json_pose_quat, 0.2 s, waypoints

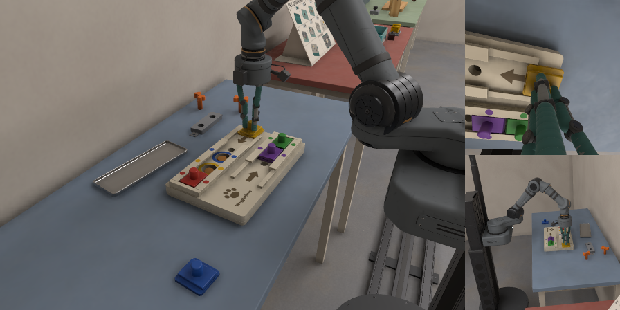R 561 -97 60, 0 0 -100, 79 -61 0, 20. Base. Camera 161 763 555, 40 -74 -54, -88 -47 0
{"arm": {"position": [0.561, -0.097, 0.060], "rotation": [0.001, 0.897, 0.443, -0.001], "gripper": 0.020}, "base": [0.000, 0.000, 0.000]}

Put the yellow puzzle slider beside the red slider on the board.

{"arm": {"position": [0.563, -0.061, 0.060], "rotation": [0.001, 0.896, 0.443, -0.001], "gripper": 0.036}}
